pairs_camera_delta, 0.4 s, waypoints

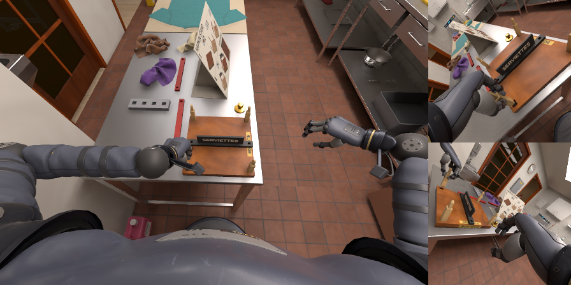R 331 -13 587, -31 21 93, -68 -73 -6, 34, tips 15 22 125, 24 71 126, 6 72 125, -10 40 66, -21 39 60. L -100 59 612, 0 50 86, -24 84 -49, 9, tips 16 -34 124, 23 -55 125, 6 -61 125, -10 -43 56, -22 -42 51. Base. Head 5 60. Camera 675, 0 -50 -87

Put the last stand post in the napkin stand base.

R: position x=+0 y=+0 z=+0 grip=+1 thumb thumb_x=+0 thumb_y=+0 thumb_z=+0 index index_x=+0 index_y=+1 index_z=+0 ring ring_x=+0 ring_y=+0 ring_z=-1 little little_x=+0 little_y=+0 little_z=+0 | L: position x=+0 y=+5 z=+4 rotation rx=+0.9 ry=+0.7 rz=+1.2 grip=-9 thumb thumb_x=-2 thumb_y=-11 thumb_z=-3 index index_x=+0 index_y=+1 index_z=+0 middle middle_x=+0 middle_y=+10 middle_z=-4 ring ring_x=+0 ring_y=+0 ring_z=+0 little little_x=+0 little_y=+0 little_z=+0 | base forward=+0 left=+0 turn_left=+0.0 | head pan=+1.0 tilt=-0.4
